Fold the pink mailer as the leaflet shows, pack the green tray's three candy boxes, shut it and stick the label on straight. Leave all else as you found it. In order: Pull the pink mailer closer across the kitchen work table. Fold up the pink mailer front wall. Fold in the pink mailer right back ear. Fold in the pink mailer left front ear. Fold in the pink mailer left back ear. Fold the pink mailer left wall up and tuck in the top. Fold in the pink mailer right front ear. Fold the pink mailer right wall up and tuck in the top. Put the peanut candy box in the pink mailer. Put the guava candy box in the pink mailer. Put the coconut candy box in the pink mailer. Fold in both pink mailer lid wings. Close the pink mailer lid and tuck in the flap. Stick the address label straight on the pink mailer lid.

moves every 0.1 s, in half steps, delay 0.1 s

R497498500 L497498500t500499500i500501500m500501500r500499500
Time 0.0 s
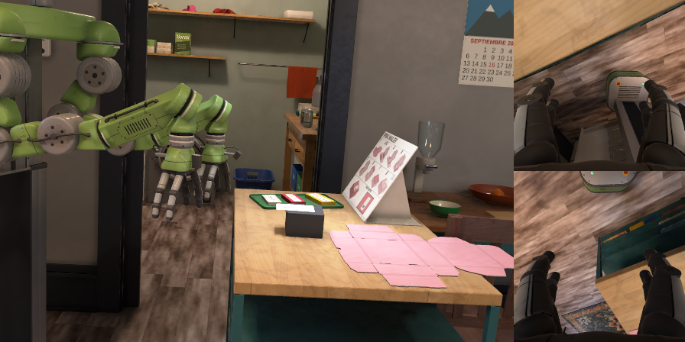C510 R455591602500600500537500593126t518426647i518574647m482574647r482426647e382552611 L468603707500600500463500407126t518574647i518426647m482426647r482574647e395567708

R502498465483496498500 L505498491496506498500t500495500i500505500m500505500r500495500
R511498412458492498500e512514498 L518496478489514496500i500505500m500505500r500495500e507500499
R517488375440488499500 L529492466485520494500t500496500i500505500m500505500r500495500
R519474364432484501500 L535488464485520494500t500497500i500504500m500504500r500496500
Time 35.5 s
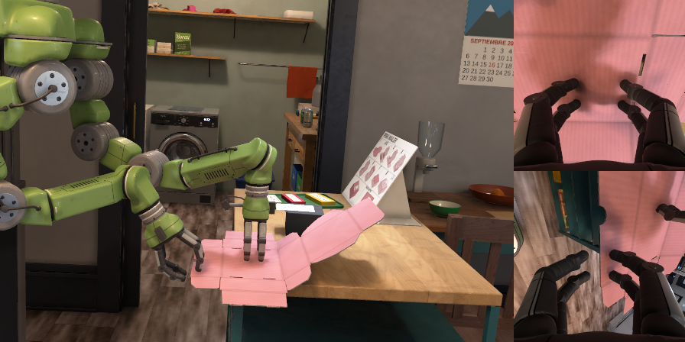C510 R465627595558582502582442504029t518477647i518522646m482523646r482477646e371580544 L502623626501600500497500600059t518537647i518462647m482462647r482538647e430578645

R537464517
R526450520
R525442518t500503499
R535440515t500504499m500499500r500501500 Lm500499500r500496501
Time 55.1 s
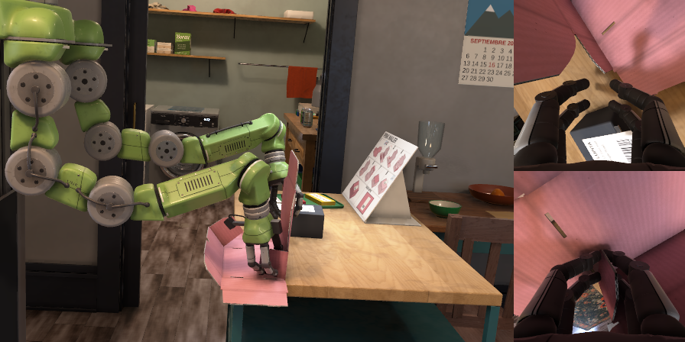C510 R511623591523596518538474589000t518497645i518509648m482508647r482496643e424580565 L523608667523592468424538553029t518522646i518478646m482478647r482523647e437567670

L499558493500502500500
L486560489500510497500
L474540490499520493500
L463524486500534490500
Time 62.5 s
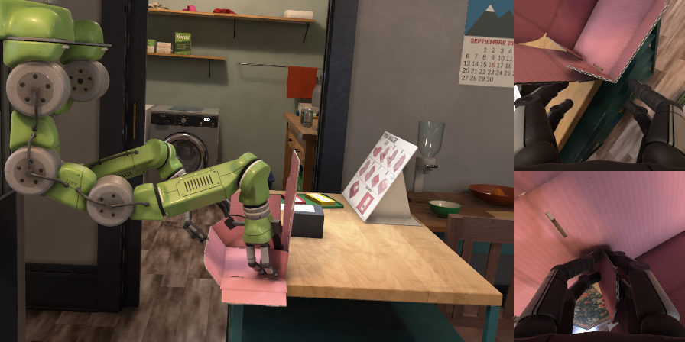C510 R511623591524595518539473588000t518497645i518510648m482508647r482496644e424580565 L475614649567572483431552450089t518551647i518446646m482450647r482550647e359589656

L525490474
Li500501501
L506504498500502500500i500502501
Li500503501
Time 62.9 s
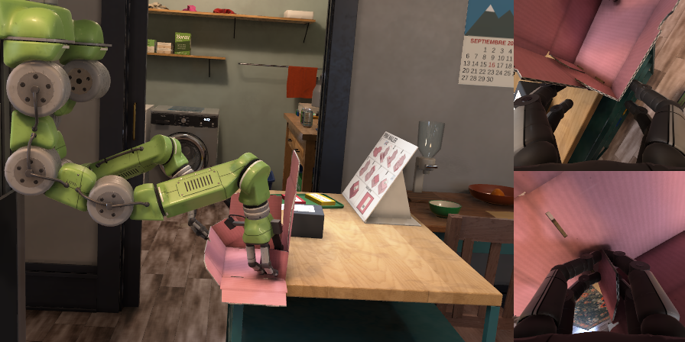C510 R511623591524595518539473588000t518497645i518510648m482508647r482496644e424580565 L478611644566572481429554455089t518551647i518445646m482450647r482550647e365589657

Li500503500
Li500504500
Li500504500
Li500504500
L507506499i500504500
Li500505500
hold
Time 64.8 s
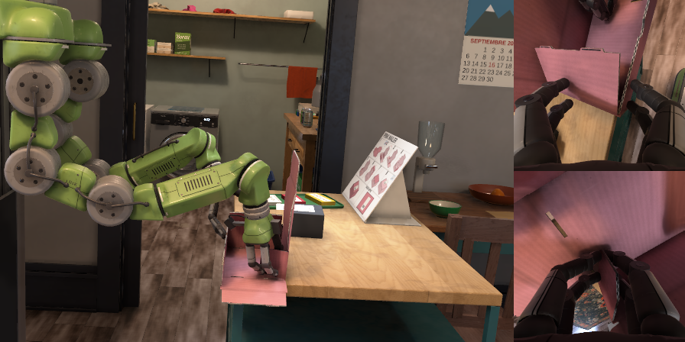C510 R511623591524595518539473588000t518497645i518510648m482508647r482496644e424580565 L493610639548580464412543479088t519552646i518448646m482450647r482553646e390588658

L519524505525512537500t499496501r500497500
L518524503530510535500r500496500
L514530501535508536500r500496500
L514538501537504537500t500496500i500503503m500499500r500495500
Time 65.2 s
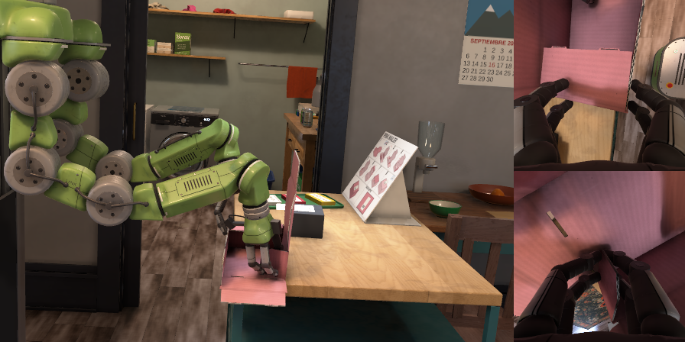C510 R511623591524595518539473588000t518498645i518510648m482508647r482496644e424580565 L495610641528593475404527492088t518552647i518448644m482450647r482553646e406581657

L513546500536504538500
L511552501526502533500i500503506
Lt500495500i500502507r500495501
hold
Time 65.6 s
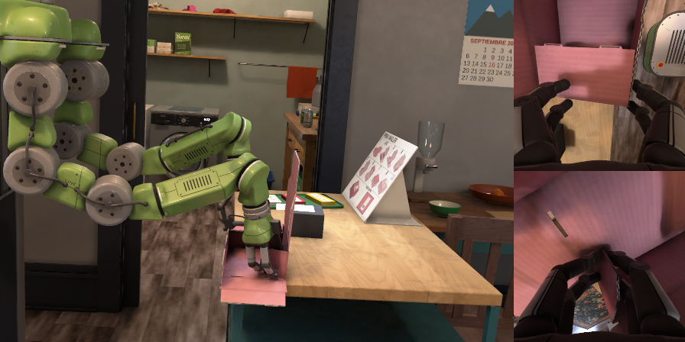C510 R511623591524595519539473588000t518498645i518510648m482508647r482496644e424580565 L496608641518598493402518498087t519553647i518451642m482449647r482552646e415575654

Lt500493500i500500508
Li500499508r500494501
Lt499493499r500494500
Li500498507
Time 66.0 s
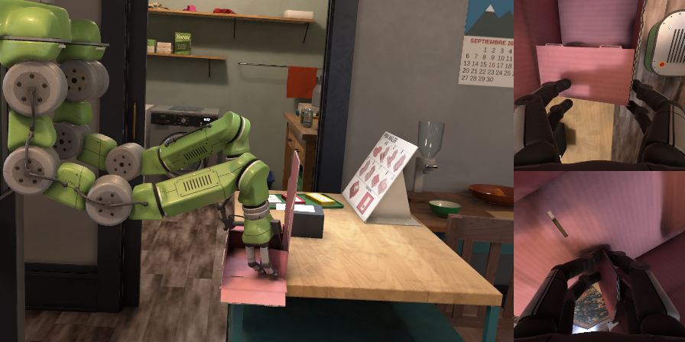C510 R511623591524595519539473588000t518498645i518510648m482508647r482496644e424580565 L495608641519598493402519498085t519552647i518451645m482449647r482552647e415575654

Lt500493500i500497506
Lt500493500
Li500496505
Lt500493500i500495504
hold
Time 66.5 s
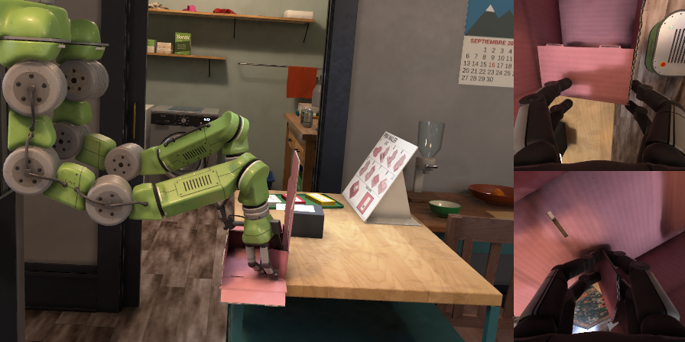C510 R511623591525595519539473588000t518498645i518510648m482508647r482496644e425580565 L495608641520598492402520499084t518551646i518451647m482449647r482550647e414575654

Lt500492501i500494504
Li500494503
Li500493503
Li500493503r500497500
Li500493503
Li500492503
Lr500498500
hold
Li500491502
Lr500499500
Li500490502
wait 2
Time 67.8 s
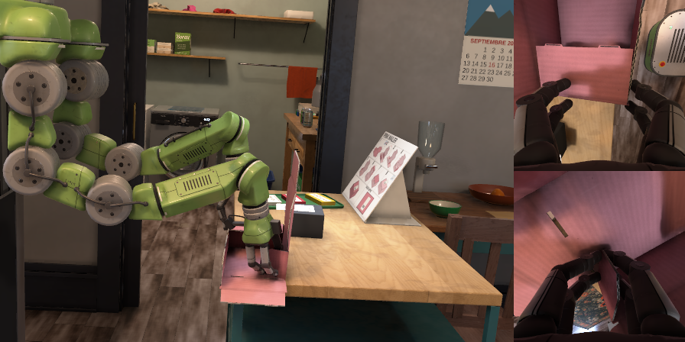C510 R511623591524595519539473588000t518498645i518510648m482508647r482496644e425580565 L495608641519598493402519499085t518551647i518450646m482449647r482550647e415575654

Lt501493500i500490503
L506562501498498523500t501497500i500485502m500496500r500504500
L503556503481496515500t500499500i500483502m500495500r500506500
L501548504468496508500t500501500r500506500
L499534506463496505500
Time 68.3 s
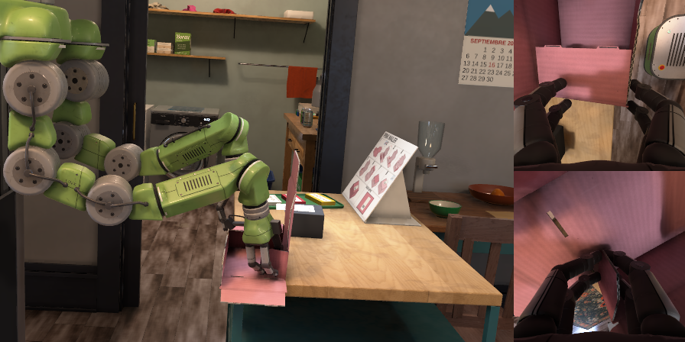C510 R511623591524595519539473588000t518498644i518510648m482508647r482496644e424580565 L495609641521597485402520498095t519550647i518439646m482446647r482553647e413577655

L497518503463494499500t500502500i500504502r500501500
L497504500464490491500t500504500i500509502
L499502496475492492500t500499500i500504502r500499500
L502512496500496500500t500492500i500507503m500508501r500493501
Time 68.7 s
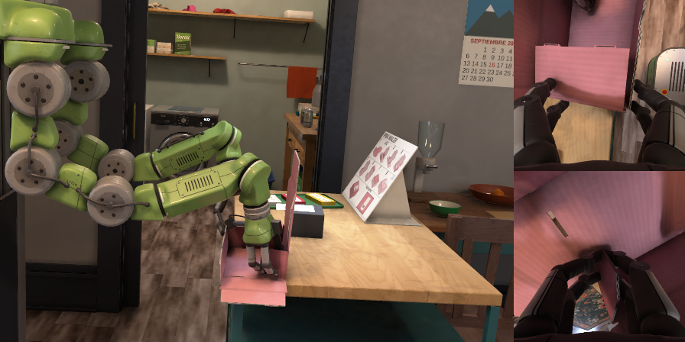C510 R511623591524595518539473588000t518498645i518510648m482508647r482495644e424580565 L494611641529587461404526488109t519555647i518430646m482443647r482556647e404581659

L507524497519500508500t500485500i500518504m500518501r500482501e512504493
L509526498530502515500t500477499i500532504m500529499r500471499e525496490
L509526498532504518500t500478498i500537503m500530497r500470497e534488488
L512522498532504520500t499486499i500525503m500517499r500480498e541482484
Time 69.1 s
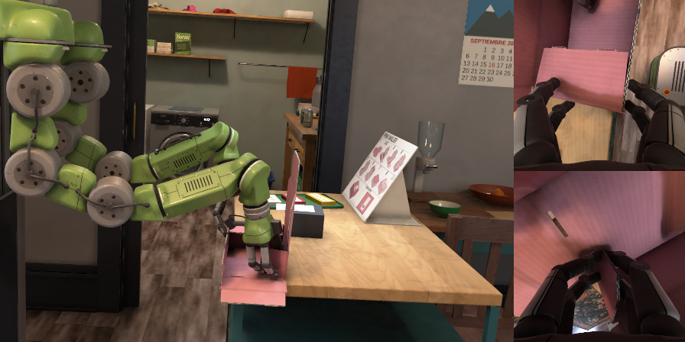C510 R511623591524595519539473588000t518498644i518510648m482508647r482496644e424581565 L493612641528591468404525489092t519545647i518437649m482456648r482546648e405582658

L513522497532504523500t499492499i500506499m500506499r500489498
L514522499532504523500t499498500i500491498m500497500r500498499
L514518499526504520500t500501500i500485497m500492500r500503499
Lt500503501i500486498m500489501r500506500
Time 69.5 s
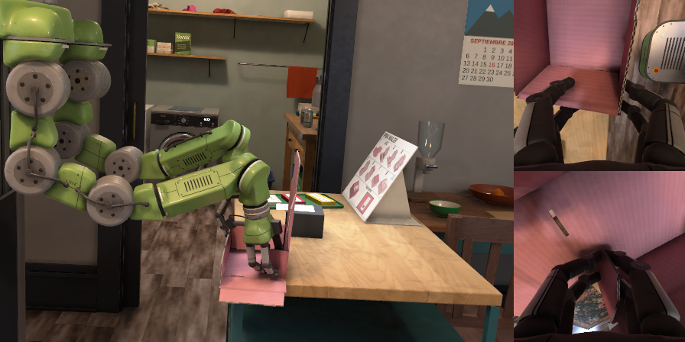C510 R511623591524595518539473588000t518498644i518511648m482508647r482495644e424580565 L493614641514598489401513496070t518539646i518454650m482466647r482538647e413577654

Lt500493500i500500498m500499500r500496500
Lt500493500m500500499r500495500
Li500503499m500500499r500497500
L506508501501500502500t500496500m500498500r500499500
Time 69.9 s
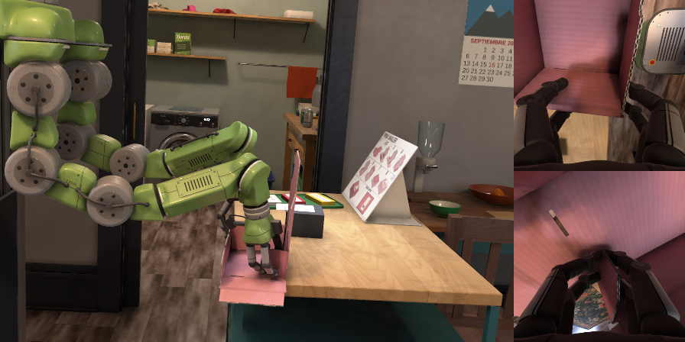C510 R511623591524595518539473588000t518498644i518511648m482508647r482495644e424580565 L494615641509599494400509498078t518540647i518446647m482462646r482540647e416575653

Lt500504500i500499500m500491501r500507500
R494550499 L507508502504502502500t500514500i500497500m500483501r500515500
L505510503506504501500t500516500i500495500m500481500r500518500
L507510505506502501500t500513500m500484499
L505506506506502501500i500495499m500489498
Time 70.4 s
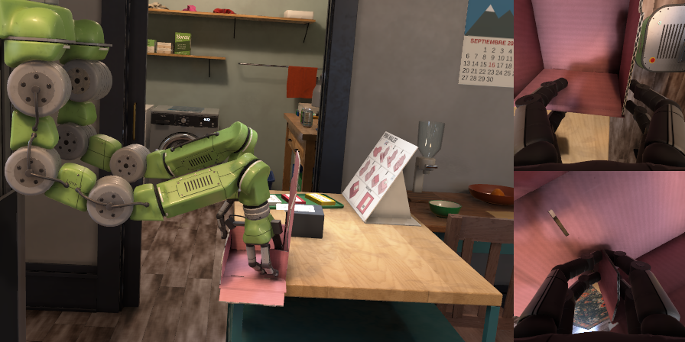C510 R511623591524595519539473588000t518498644i518511648m482508647r482495644e423580565 L494616641509600496400509500092t518552647i518445647m482448648r482553647e416576653

L506504511506500501500i500495499
L504502515506500498500m500500499
L505500516507498497500m500502500
L505498519507498497500m500503501
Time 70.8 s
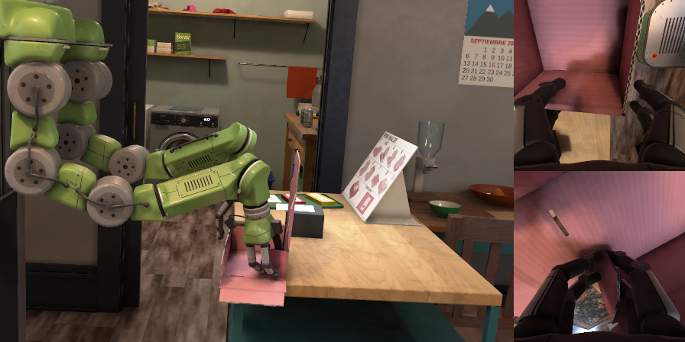C510 R511623591524595519539473588000t518498644i518511648m482508647r482495644e423580565 L494616643510599500401510502101t518558647i518442647m482438646r482559647e416576653

L506498521506496498500
L505502519504496499500
R495550497
L506504513
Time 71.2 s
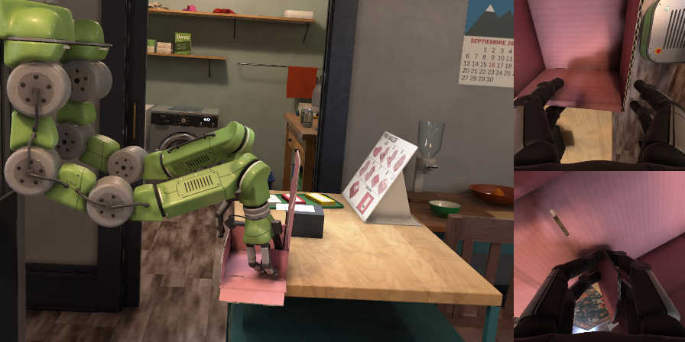C510 R511623591524595519539472588000t518499644i518511648m482509647r482496644e423580565 L494615644512599502401512505103t518559647i518440646m482441647r482559647e415577653

hold
L503508507502492499500
L502514496501492492500i500499500
L502524490499492483500i500500501
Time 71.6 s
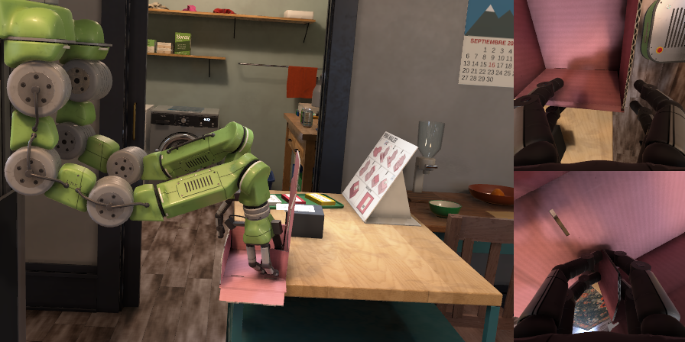C510 R512623591524595519539472588000t518499644i518511648m482508647r482496644e423580565 L494615644514599503401514505103t518559647i518439646m482441647r482559647e414577653

L502534490498494478500i500501501
L503540495498496476500
L504542499497498474500i500503500
L503544500499500473500i500504500
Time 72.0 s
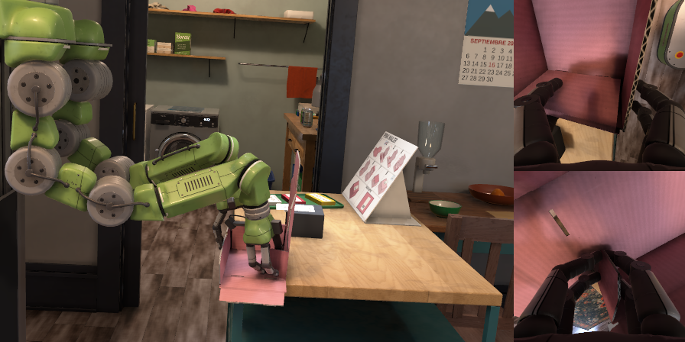C510 R512623591524595519539473588000t518499644i518511648m482508647r482495644e424580565 L494621642530595502405530502105t518559647i518438647m482441647r482559647e406584653

L503544500499500473500
L503540503501500479500i500506501
L503530510504500486500
L503518516509500495500i500509502m500503501
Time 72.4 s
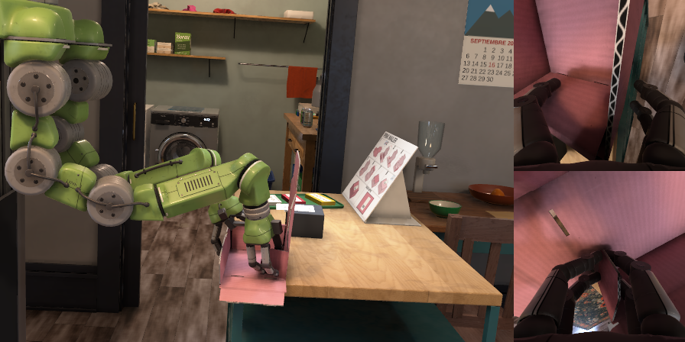C510 R511623591524595519539473588000t518499644i518511648m482508647r482496644e424580565 L495626642548588500412548503107t518559647i518436645m482439646r482559647e393591655

L502512522510498500500i500510503m500504501
L500506526510496502500i500512503
L501504530510494502500i500513503m500504501
L502502532508492501500i500514502
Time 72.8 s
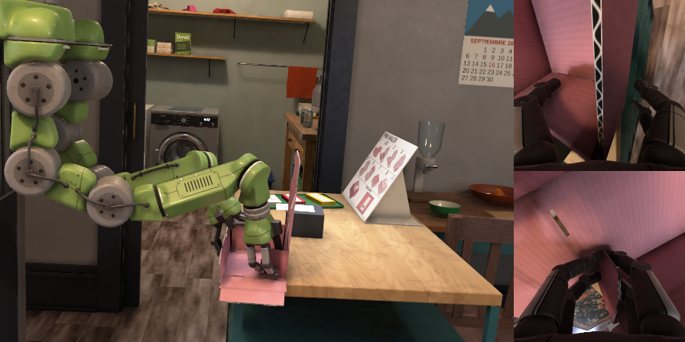C510 R511623591524595520539472588000t518499644i518512648m482509648r482496644e423580565 L495626644551586503414550508107t518559647i518435646m482441647r482559647e391592656

L502504524506490501500i500515502
Li500515502m500499500
Li500516502
Li500517502
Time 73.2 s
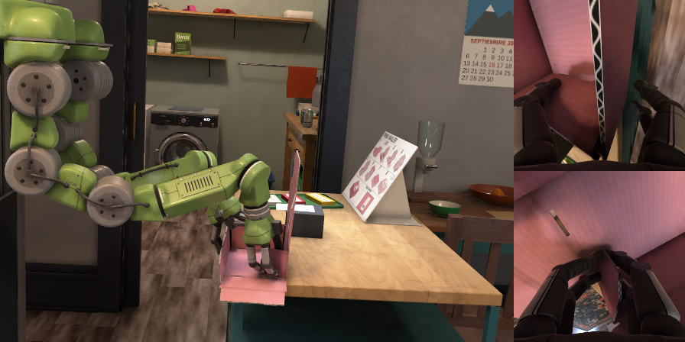C510 R511623591524595520538472588000t518499644i518512648m482509648r482496644e423580565 L495626646551586507414550510106t518559647i518437646m482442647r482559647e391592656

L503510516i500518502
L503516516497492500500i500518502
L501522517496492498500i500519502
L501528517496492498500i500519502
L501532517497490500500i500521502m500499499
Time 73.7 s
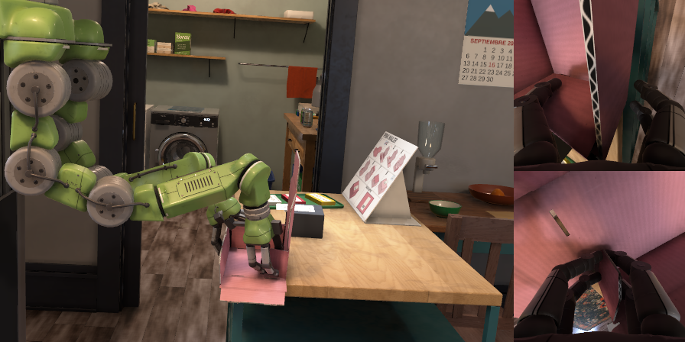C510 R511623591524595520538472588000t518499644i518512648m482509648r482496644e424580565 L495626646554584505416553510106t518559647i518437645m482442647r482559647e389593656

L503534516498490501500
L503538516498492504500i500524503
L503540516497492505500i500525503
L501540517i500526503
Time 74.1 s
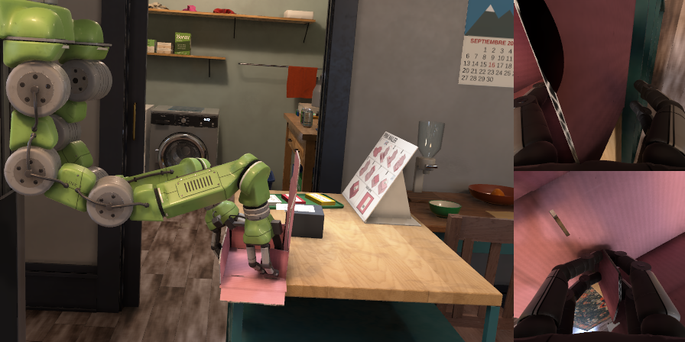C510 R511623591524595520538472588000t518499644i518512648m482509648r482496644e424580565 L495629645557582504418557509107t518559647i518435645m482441646r482559647e387594657

L501540517i500527503
L501540517i500529503
L501544517498490510500i500530503
L501546517i500531503
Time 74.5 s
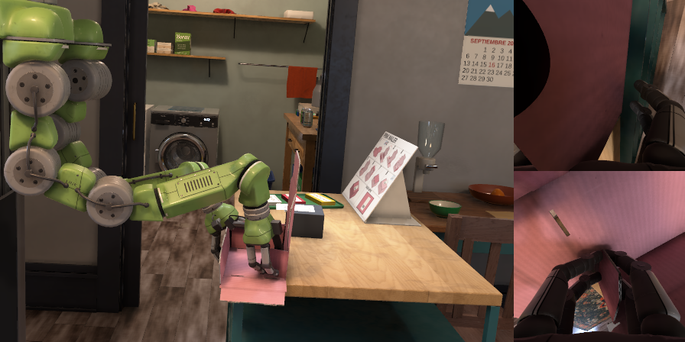C510 R511623591524595520539472588000t518499644i518512648m482509648r482496644e424580565 L496631645558581503419558509107t518559647i518436645m482441646r482559647e386594657

Li500531503
Li500531503
Li500532502
Li500532502
L501546520i500533502
L499550521i500533502
L499554521i500533502
L499558521i500534501
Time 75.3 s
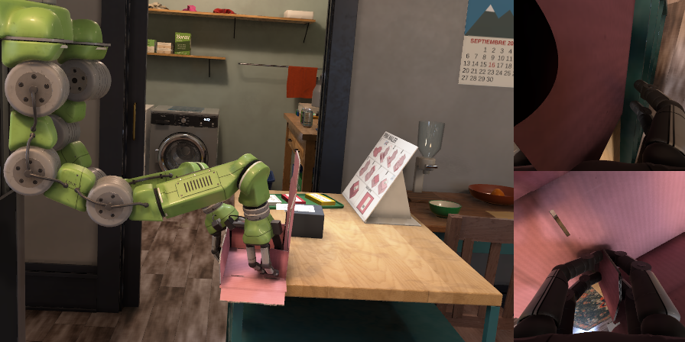C510 R511623591524595520539472588000t518499644i518512648m482509648r482497644e424580565 L496631645559581502419558508104t518559647i518439646m482441646r482559647e386595657

hold
L498560523i500534501
hold
Li500534501
hold
L498552523i500535500
L498540523
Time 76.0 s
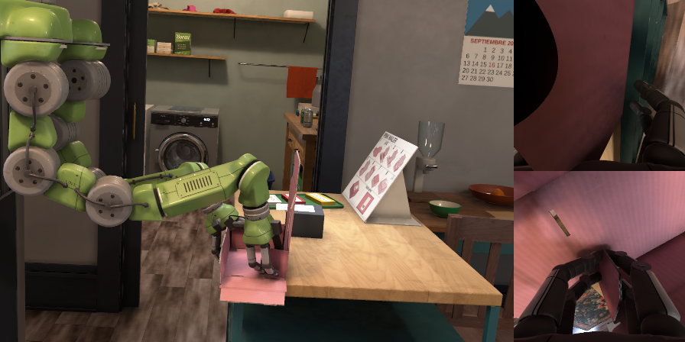C510 R511623591524595520539472588000t518499644i518512648m482509648r482497644e424580565 L496631645559581502419559508103t518559647i518440646m482441646r482559647e386595657

L499526521503490510500
L499512521503490510500i500536500
L499502521503490510500
L500496523
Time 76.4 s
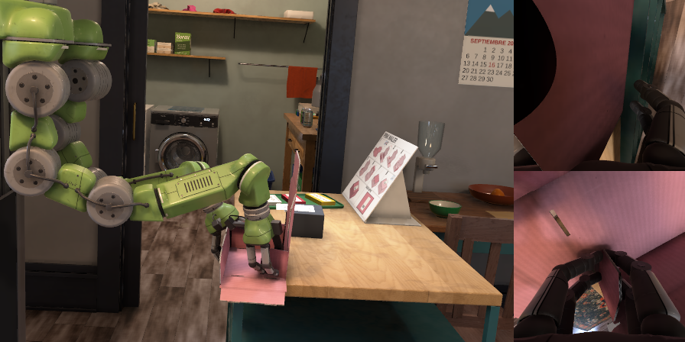C510 R511623591524595520538472588000t518499644i518512648m482509648r482497644e424580565 L496631645557582503418557509100t518559647i518443647m482441646r482559647e386594657

L502494519501492507500i500521499
L501496517503494507500i500514499
L502496519i500510499
Li500506499
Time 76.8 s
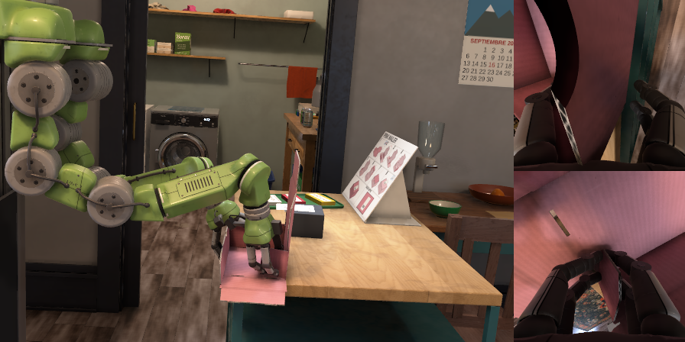C510 R511623591524595520538472588000t518499644i518512648m482509648r482497644e423580565 L495629647554584506416554509084t518559647i518459649m482441646r482559647e388593656

Li500502499
Li500498499
Li500495499
Li500493499
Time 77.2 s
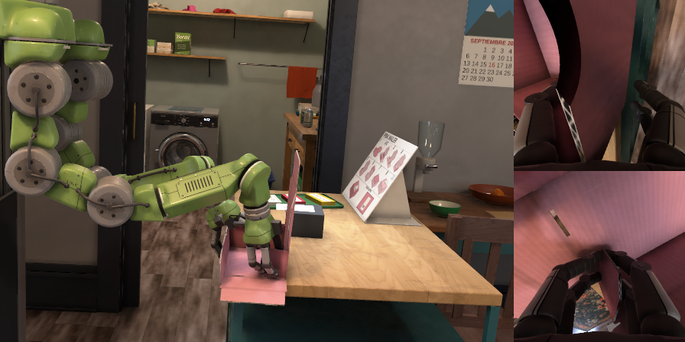C510 R511623591524595520538472588000t518499644i518512648m482509648r482497644e423580565 L495629647553584507415552510085t518559647i518458649m482441646r482559647e389593656

Li500491499
L503500516i500489498
L504504515i500488498
L506510513496492498500i500487498
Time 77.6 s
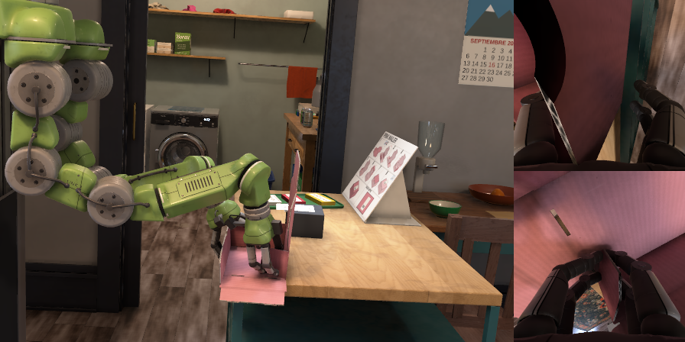C510 R512623591524595520539472588000t518499644i518512648m482509648r482497644e423580565 L495629647552585507415552510090t518558647i518452648m482441646r482559647e389593656

L504512512i500487498
L504514512495494497500i500488498
L506518511i500489498
L505522509496494498500i500489498
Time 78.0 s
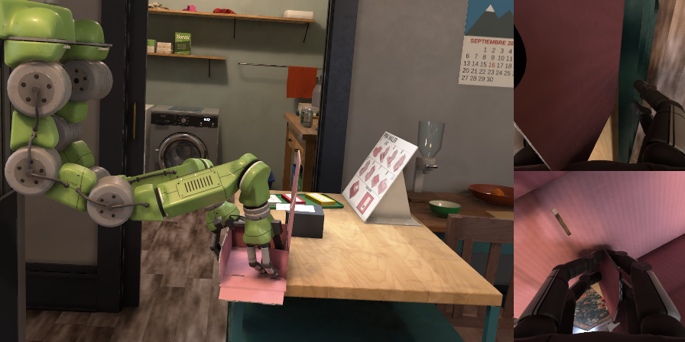C510 R512623592524595520539472588000t518500644i518513648m482509648r482497644e423580565 L495631648553584506415553509098t518558647i518445647m482441646r482559647e388594656

L505528509i500489498
L505532509496494501500i500489498
L505538509i500489498
L505542509497496500500i500489498
